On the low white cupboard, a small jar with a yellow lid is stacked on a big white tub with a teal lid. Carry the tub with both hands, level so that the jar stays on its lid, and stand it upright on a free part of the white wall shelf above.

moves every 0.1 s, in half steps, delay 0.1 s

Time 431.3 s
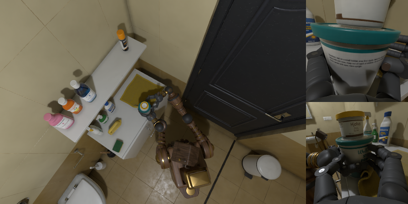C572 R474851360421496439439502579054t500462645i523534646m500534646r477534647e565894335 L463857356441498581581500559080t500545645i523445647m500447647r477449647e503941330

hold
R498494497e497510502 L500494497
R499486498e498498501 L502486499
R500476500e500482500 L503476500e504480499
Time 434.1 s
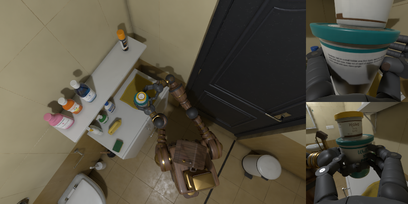C572 R474790360421496439439502579053t500463645i523534646m500534646r477534646e566832334 L463796356442498581581499558080t500545645i523445647m500447647r477449647e503880330

R499458498t500506499e496472505 L502456499e504458499
R499466498e494490512 L502464499e509464499
R499474498t500504500e496492505 L502472499e507476500
R499482498e499490498 L503480498
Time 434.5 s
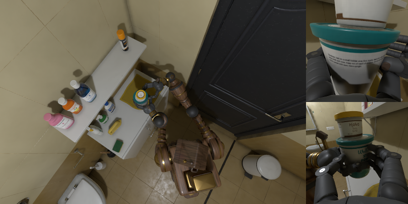C572 R474783360421496439439502579053t500463645i523534646m500534646r477534647e565827336 L462789356441498581581499559080t500545645i523445647m500447647r477449647e503873330

R499490496m500499500e500496497
Rt500504499 L502494499
L504496502
hold
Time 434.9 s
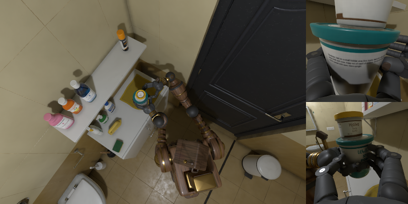C572 R474782360421496439439502579053t500462645i523534646m500534646r477533647e565826335 L462788356442498581581499558080t500545645i523445647m500447647r477449647e503872330

Ri500498500r500498500 L503494498
Rt500506500
R499496498m500498500r500497500 L500494497
R499490496e498498501 L502488496e503488500
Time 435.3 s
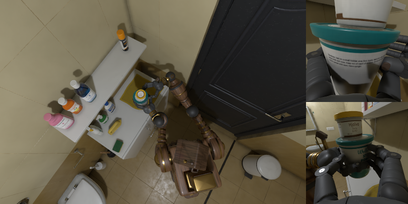C572 R474782360421496439439502579053t500463645i523534646m500534646r477534647e565825335 L463788356442498581581499558080t500545645i523445647m500447647r477449647e503872330

R499480496m500499500e497492502 L502478496e503480500
R499474496t500504499r500498499e498480501 L502472496e503474500
R498472497t500503499i500499500e499474498 L500470497e503470500
R499466498t500502500m500501500e499468498 L502464499e503464500
